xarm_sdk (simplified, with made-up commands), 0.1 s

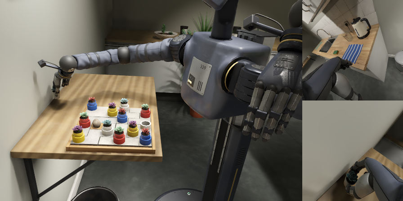R 623 -463 925, 25 -8 -97, 1 -100 9, 30, tips 15 23 124, 24 68 125, 7 68 125, -10 40 62, -21 39 57. L 231 398 1190, 0 0 -100, -87 -50 0, 96, tips 15 12 123, 21 -106 124, 4 -106 125, -13 -107 122, -28 -104 102. Camera 591 691 1410, -35 -83 -43, -93 36 6
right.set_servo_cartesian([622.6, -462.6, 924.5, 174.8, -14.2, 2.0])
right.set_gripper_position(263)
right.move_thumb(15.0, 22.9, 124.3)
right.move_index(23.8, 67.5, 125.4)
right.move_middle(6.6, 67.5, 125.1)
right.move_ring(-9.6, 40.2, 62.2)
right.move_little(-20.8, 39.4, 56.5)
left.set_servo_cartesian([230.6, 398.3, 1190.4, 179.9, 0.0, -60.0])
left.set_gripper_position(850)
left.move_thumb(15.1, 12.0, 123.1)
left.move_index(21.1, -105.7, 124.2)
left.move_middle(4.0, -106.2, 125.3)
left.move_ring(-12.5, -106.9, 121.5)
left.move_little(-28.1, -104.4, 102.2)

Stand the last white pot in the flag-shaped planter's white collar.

right.set_servo_cartesian([615.5, -454.8, 964.7, 174.5, -13.8, 7.0])
right.set_gripper_position(131)
right.move_thumb(15.4, 30.4, 123.0)
right.move_index(23.2, 63.1, 124.5)
right.move_middle(6.5, 63.0, 123.7)
right.move_ring(-9.6, 40.2, 60.8)
right.move_little(-20.7, 39.9, 54.9)
left.set_servo_cartesian([230.3, 398.5, 1190.3, 179.9, -0.1, -60.1])
